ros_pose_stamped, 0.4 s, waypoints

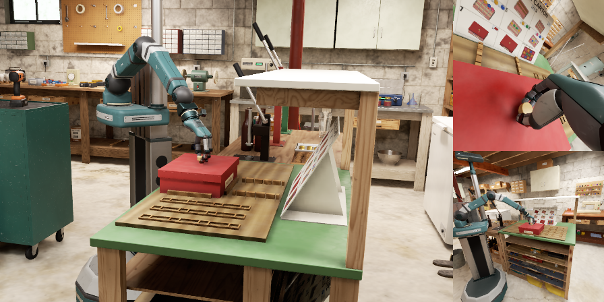R 33 730 953, 0 2 -100, -1 100 2, 22, tips 15 25 125, 22 61 126, 4 64 125. Base. Camera 867 2091 1308, -55 -81 -20, -83 56 3
pose: {position: {x: 0.0331, y: 0.7296, z: 0.9528}, orientation: {x: 0.006, y: -1.000, z: -0.008, w: 0.002}}
gripper: {position: 0.0219}
thumb: {thumb_x: 0.0148, thumb_y: 0.0254, thumb_z: 0.1245}
index: {index_x: 0.0217, index_y: 0.0612, index_z: 0.1256}
middle: {middle_x: 0.0038, middle_y: 0.0635, middle_z: 0.1249}
base: {forward: 0.0000, left: 0.0000, turn_left: 0.000}

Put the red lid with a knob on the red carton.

pose: {position: {x: 0.0331, y: 0.7299, z: 0.9535}, orientation: {x: 0.005, y: -1.000, z: -0.008, w: 0.001}}
gripper: {position: 0.0300}
thumb: {thumb_x: 0.0146, thumb_y: 0.0208, thumb_z: 0.1247}
index: {index_x: 0.0212, index_y: 0.0674, index_z: 0.1259}
middle: {middle_x: 0.0037, middle_y: 0.0691, middle_z: 0.1254}
base: {forward: -0.0003, left: 0.0000, turn_left: 0.000}
